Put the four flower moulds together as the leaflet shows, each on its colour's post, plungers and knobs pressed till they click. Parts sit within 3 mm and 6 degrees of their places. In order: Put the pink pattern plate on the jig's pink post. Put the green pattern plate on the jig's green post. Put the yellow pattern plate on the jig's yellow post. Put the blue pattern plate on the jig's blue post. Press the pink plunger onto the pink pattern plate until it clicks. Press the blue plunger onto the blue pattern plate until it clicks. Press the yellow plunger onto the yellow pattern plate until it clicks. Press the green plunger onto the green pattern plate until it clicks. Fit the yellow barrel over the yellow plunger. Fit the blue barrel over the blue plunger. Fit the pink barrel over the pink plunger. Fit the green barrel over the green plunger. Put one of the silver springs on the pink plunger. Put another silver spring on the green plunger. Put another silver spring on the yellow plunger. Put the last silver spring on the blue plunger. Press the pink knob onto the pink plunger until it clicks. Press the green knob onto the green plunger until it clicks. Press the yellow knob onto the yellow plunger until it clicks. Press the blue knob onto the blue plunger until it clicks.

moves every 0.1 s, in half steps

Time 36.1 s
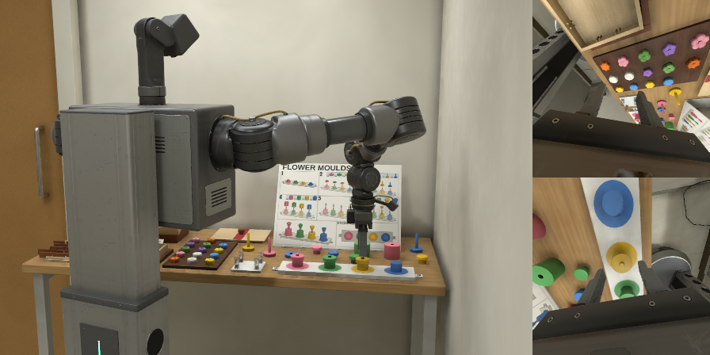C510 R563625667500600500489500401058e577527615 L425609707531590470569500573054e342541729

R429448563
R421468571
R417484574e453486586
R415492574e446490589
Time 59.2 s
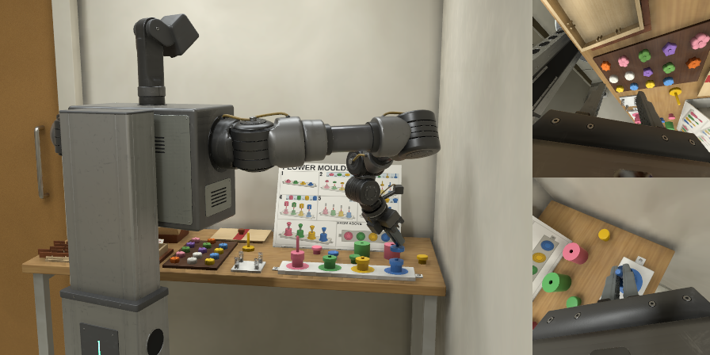C510 R591619664556576532548501412008e583535597 L425609707531590470569500573054e342541729

R494518489
R498516498500502500500
hold
hold
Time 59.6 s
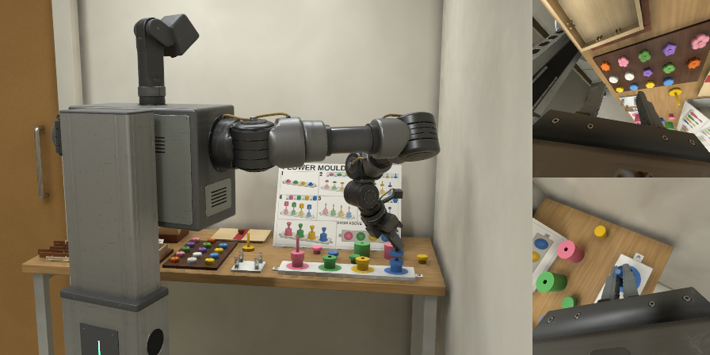C510 R591622663557577531547501412008e583536598 L425609707531590470569500573054e342541729

hold
R500506500
R502514498
R502520498
R500520498
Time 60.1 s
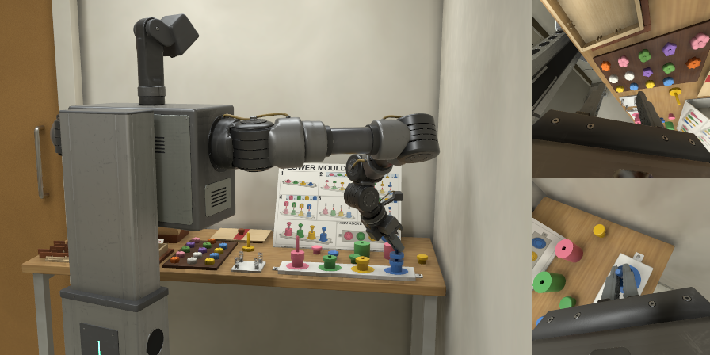C510 R591624663557577531547501412008e583537598 L425609707531590470569500573054e342541729

R500512500
hold
hold
hold
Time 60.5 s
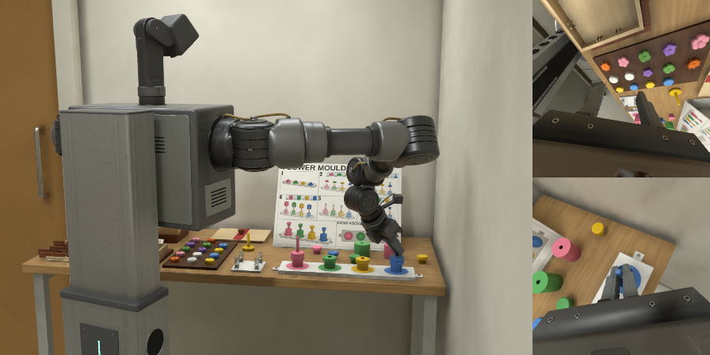C510 R591626663557577531547501412008e583538598 L425609707531590470569500573054e342541729

R500500500500500500517
hold
hold
hold
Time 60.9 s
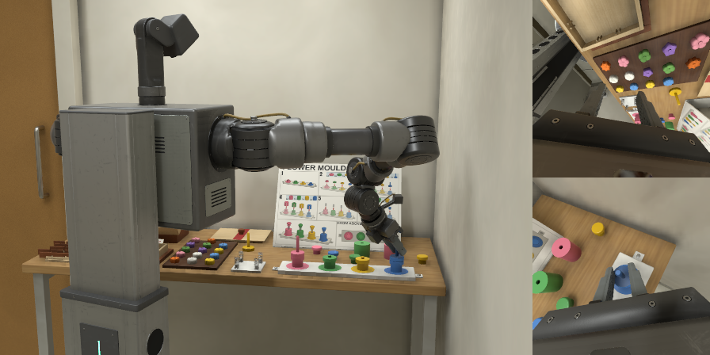C510 R591626663557577531547501412025e583538598 L425609707531590470569500573054e342541729

R498500500500500502500
R498502498491500512500e500486502
R497502497484500525500
R496500499480500535500
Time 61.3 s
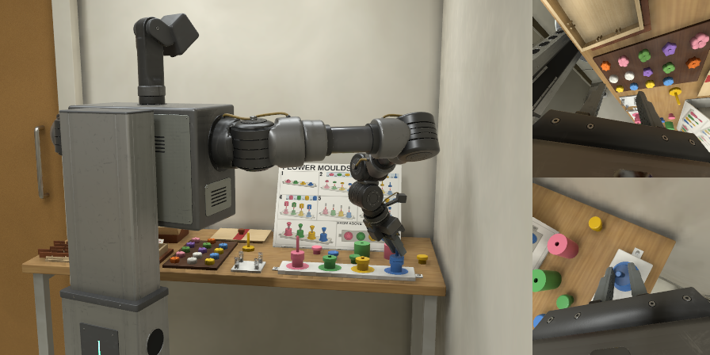C510 R590626663548584525547500412025e583536598 L425609707531590470569500573054e342541729

R495502497480500537500
R496500499482500537500
R495502497482500537500
R495504497480500537500
